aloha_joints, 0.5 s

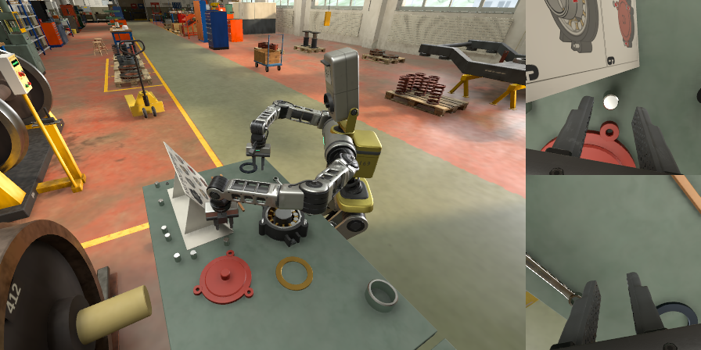R joints 101 2 -89 82 -79 93 -13, 409 69 124, 0 0 -100, 100 7 0, 28. L joints 119 66 -123 75 -68 83 -66, 474 442 100, 5 -16 -99, -95 -32 1, 40. Torso joints 355. Base. Camera 238 1043 774, 12 -81 -58, -99 -15 0
[2.074, 1.148, -2.142, 1.315, -1.191, 1.455, -1.156, 0.36, 1.763, 0.032, -1.559, 1.435, -1.385, 1.615, -0.233, 0.25, 0.355, 0.000, 0.000, 0.000]

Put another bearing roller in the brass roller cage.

[2.014, 1.148, -2.143, 1.306, -1.194, 1.397, -1.195, 0.36, 1.763, 0.032, -1.559, 1.435, -1.385, 1.615, -0.234, 0.25, 0.355, 0.000, 0.000, 0.000]
